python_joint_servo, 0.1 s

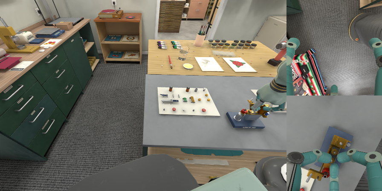R joints 67 103 -75 104 108 -97 -119, 276 -666 117, 3 -26 -97, -88 45 -15, 14, tips 0 -14 132, 13 7 133, -13 8 133. L joints 3 135 5 100 -79 109 -114, 336 443 398, 0 0 -100, 0 -100 0, 142, tips 0 82 147, 71 -41 147, -71 -41 147. Torso joints 410. Base. Head -18 45. Camera 100 -26 567, 67 -22 -71, -31 -95 0
right.servo_j([1.170, 1.805, -1.303, 1.811, 1.878, -1.689, -2.081])
right.gripper.move(0.014)
right.move_thumb(0.000, -0.014, 0.132)
right.move_index(0.013, 0.007, 0.133)
right.move_middle(-0.013, 0.008, 0.133)
left.servo_j([0.054, 2.354, 0.088, 1.742, -1.386, 1.901, -1.998])
left.gripper.move(0.142)
left.move_thumb(0.000, 0.082, 0.147)
left.move_index(0.071, -0.041, 0.147)
left.move_middle(-0.071, -0.041, 0.147)
torso.move(0.410)
base.move(0.000, 0.000, 0.000)
head.move(-0.316, 0.786)

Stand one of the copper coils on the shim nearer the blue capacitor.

right.servo_j([1.170, 1.805, -1.295, 1.810, 1.886, -1.701, -2.078])
right.move_thumb(0.000, -0.015, 0.132)
right.move_index(0.014, 0.007, 0.133)
right.move_middle(-0.014, 0.007, 0.133)
head.move(-0.314, 0.786)
